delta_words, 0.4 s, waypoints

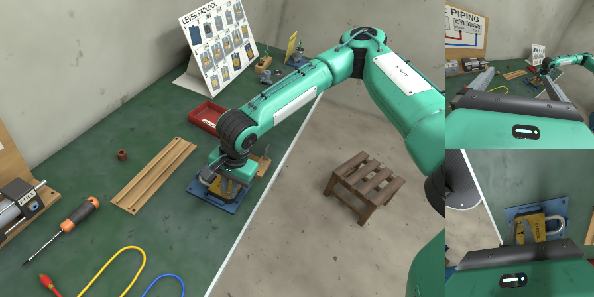R 61 627 485, 0 100 0, -87 0 50, 15. L -84 359 66, -22 7 97, 96 -15 23, 110. Base. Camera 675, 5 70 71, 100 -7 0

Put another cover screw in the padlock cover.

R up 4 ccw 1 open 7 L near 1 tipaway 0 B500500500
